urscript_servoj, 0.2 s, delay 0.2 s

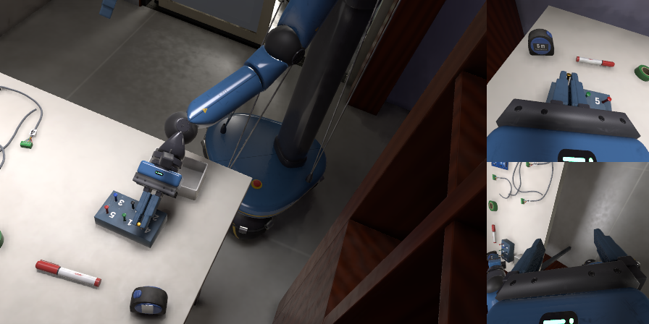R joints -17 20 96 9 -87 -151, 612 -19 202, 41 28 -87, -10 -93 -35, 94. L joints 25 20 55 -63 -31 -104, 607 571 72, 51 74 -45, 83 -55 3, 8. Torso joints 755. Camera 655 1027 884, -30 -55 -78, -95 28 17
servoj([-0.2951, 0.3452, 1.6784, 0.1493, -1.5207, -2.6369]) # right
rq_move(0) # right
servoj([0.4325, 0.3470, 0.9637, -1.0966, -0.5383, -1.8144]) # left
rq_move(233) # left
set_torso([0.755])

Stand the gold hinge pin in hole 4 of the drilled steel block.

servoj([0.4340, 0.3476, 0.9833, -0.9790, -0.5659, -1.9286]) # left
rq_move(240) # left
